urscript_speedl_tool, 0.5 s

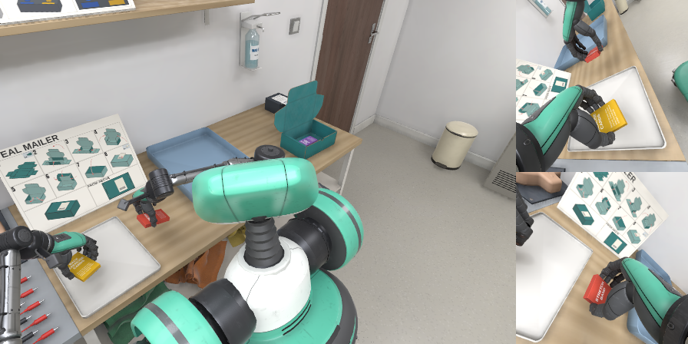R -309 742 713, 1 100 1, -71 0 70, 50, tips 15 13 125, 21 78 125, 4 78 126, -12 74 121, -27 74 109. L -445 765 545, 0 100 -1, -45 -1 -89, 54, tips 15 -11 124, 21 -79 125, 4 -80 125, -12 -80 122, -27 -76 109. Base. Camera 1643, 3 61 79, 100 -5 0

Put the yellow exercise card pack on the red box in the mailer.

speedl(in_tool([0.000, 0.000, 0.000, 0.00, 0.00, 0.00]), a=5) # right
rq_move(161) # right
set_thumb([0.002, 0.000, 0.001]) # right
set_index([0.000, 0.000, 0.000]) # right
set_middle([0.002, -0.003, 0.000]) # right
set_ring([0.000, -0.002, -0.001]) # right
set_little([0.000, 0.000, 0.000]) # right
speedl(in_tool([-0.026, -0.001, -0.038, 0.00, 0.01, -0.29]), a=5) # left
rq_move(152) # left
set_thumb([0.000, 0.000, 0.000]) # left
set_index([0.000, 0.000, 0.000]) # left
set_middle([0.000, 0.000, 0.000]) # left
set_ring([0.000, 0.000, 0.000]) # left
set_little([0.000, 0.000, 0.000]) # left
set_base([0.000, 0.000, 0.000])
